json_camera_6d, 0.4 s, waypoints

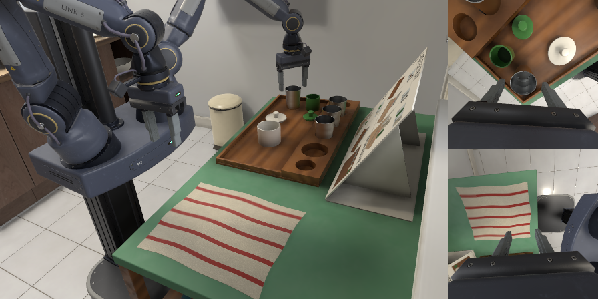R -128 -25 755, 9 85 51, -86 -18 47, 49. L 249 -232 1269, 10 85 52, -96 22 -18, 80. Base. Camera 571, -10 -85 -51
{"right": {"position": [-0.128, -0.025, 0.755], "rotation": [-0.494, 0.487, -0.720, -0.864, -0.185, 0.468], "gripper": 0.049}, "left": {"position": [0.249, -0.232, 1.269], "rotation": [0.263, 0.478, -0.838, -0.960, 0.219, -0.176], "gripper": 0.080}, "base": [0.000, 0.000, 0.000]}

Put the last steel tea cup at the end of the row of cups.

{"right": {"position": [-0.128, -0.026, 0.755], "rotation": [-0.494, 0.487, -0.720, -0.864, -0.185, 0.468], "gripper": 0.049}, "left": {"position": [0.252, -0.201, 1.287], "rotation": [0.262, 0.478, -0.838, -0.960, 0.220, -0.175], "gripper": 0.080}, "base": [0.000, 0.000, 0.000]}
